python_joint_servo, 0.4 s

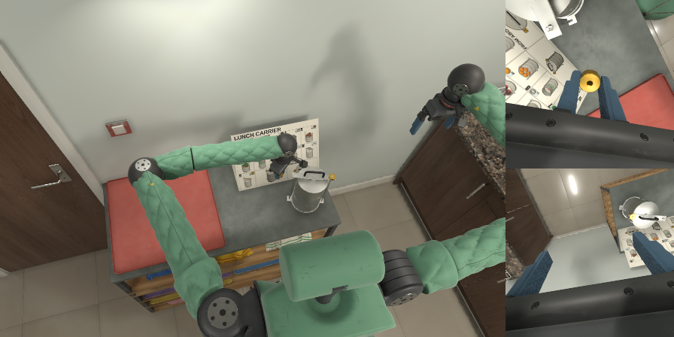R joints 170 82 -133 121 -62 116 -138, 474 -510 694, 0 0 -100, 0 100 0, 110. L joints 85 22 -92 113 84 -88 132, 622 -92 298, 0 0 -100, -65 76 0, 25. Torso joints 875. Base. Camera -71 227 1611, 49 -14 -86, -23 -97 3
right.servo_j([2.974, 1.432, -2.321, 2.117, -1.082, 2.025, -2.411])
right.gripper.move(0.110)
left.servo_j([1.486, 0.386, -1.605, 1.970, 1.466, -1.539, 2.295])
left.gripper.move(0.025)
torso.move(0.875)
base.move(0.000, 0.000, 0.000)

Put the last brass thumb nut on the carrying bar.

right.servo_j([2.975, 1.427, -2.320, 2.117, -1.077, 2.023, -2.408])
left.servo_j([1.480, 0.254, -1.584, 1.856, 1.470, -1.557, 2.511])
left.gripper.move(0.000)
torso.move(0.874)
